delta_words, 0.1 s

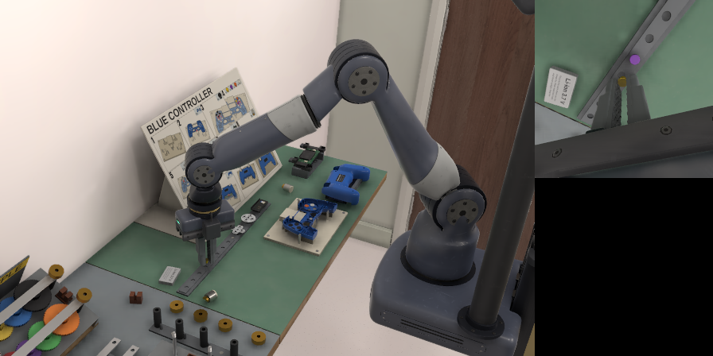R -97 824 1050, 1 100 0, 90 -1 44, 9. Base. Camera 858, 2 51 86, 100 -4 0

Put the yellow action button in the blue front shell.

R right 14 up 28 away 14 ccw 4 close 3 B500500500
